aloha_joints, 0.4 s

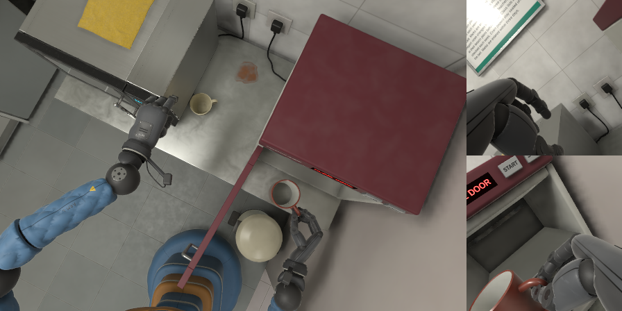R joints 7 13 12 131 2 -62 91, 537 -356 1080, 86 39 -32, 41 -91 -2, 0, tips 21 39 123, 24 50 120, 6 36 97, -12 37 101. L joints 111 10 -118 66 36 -36 88, 765 27 1177, 58 -9 -81, -79 18 -59, 20, tips 21 -18 124, 26 -75 125, 6 -35 96, -12 -36 101. Torso joints 405. Camera 587 -163 1896, 11 1 -99, 12 -99 0
[1.941, 0.176, -2.051, 1.150, 0.632, -0.631, 1.539, 0.21, 0.021, -0.018, 0.124, 0.026, -0.075, 0.125, 0.006, -0.035, 0.096, -0.012, -0.036, 0.101, 0.118, 0.224, 0.201, 2.287, 0.027, -1.086, 1.582, 0.00, 0.021, 0.039, 0.123, 0.024, 0.050, 0.120, 0.006, 0.036, 0.097, -0.012, 0.037, 0.101, 0.405]

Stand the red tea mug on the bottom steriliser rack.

[1.941, 0.175, -2.051, 1.148, 0.634, -0.630, 1.538, 0.21, 0.021, -0.018, 0.123, 0.026, -0.075, 0.124, 0.006, -0.036, 0.095, -0.012, -0.036, 0.101, -0.026, 0.222, 0.089, 2.139, -0.323, -0.872, 1.910, 0.00, 0.023, 0.058, 0.115, 0.023, 0.037, 0.113, 0.006, 0.036, 0.099, -0.012, 0.036, 0.102, 0.405]
